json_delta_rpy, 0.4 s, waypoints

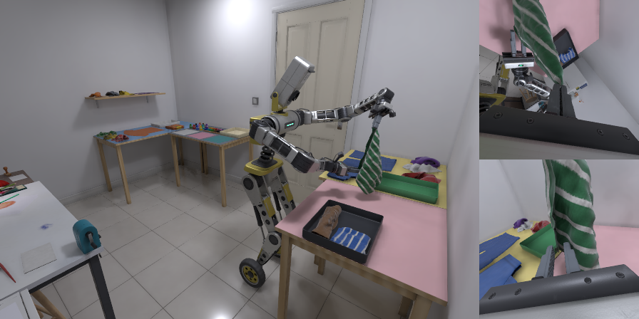R 476 138 915, 75 64 -17, 65 -76 -1, 19. L 521 148 1168, 1 -71 -71, 64 -54 54, 2. Base. Camera 746 -1213 1429, -60 72 -34, 77 64 -2

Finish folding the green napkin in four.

{"right": {"position": {"x": 2.3, "y": 1.1, "z": 5.1}, "rotation": {"roll": -0.1, "pitch": -0.3, "yaw": 0.0}, "grip": 0.09}, "left": {"grip": 0.04}, "base": {"forward": -0.1, "left": 0.0, "turn_left": 0.0}}
